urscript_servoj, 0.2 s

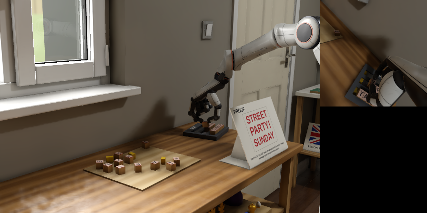R joints 36 36 76 9 54 -61, 670 -349 803, -15 2 -99, 99 -2 -15, 7, tips 25 47 155, 26 86 157, 9 64 89, -14 61 79, -31 59 72. Torso joints 349. Base. Camera 179 1162 1218, 42 -88 -21, -90 -43 1
servoj([0.6274, 0.6325, 1.3299, 0.1572, 0.9417, -1.0723])
rq_move(243)
set_thumb([0.025, 0.047, 0.155])
set_index([0.026, 0.086, 0.157])
set_middle([0.009, 0.064, 0.089])
set_ring([-0.014, 0.061, 0.079])
set_little([-0.031, 0.059, 0.072])
set_torso([0.349])
set_base([0.000, 0.000, 0.0000])

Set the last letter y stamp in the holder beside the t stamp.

servoj([0.6246, 0.6309, 1.3329, 0.1574, 0.9381, -1.0689])
rq_move(255)
set_thumb([0.026, 0.060, 0.148])
set_index([0.027, 0.074, 0.151])
set_ring([-0.015, 0.062, 0.079])
set_little([-0.030, 0.059, 0.072])
set_base([0.000, 0.000, 0.0001])
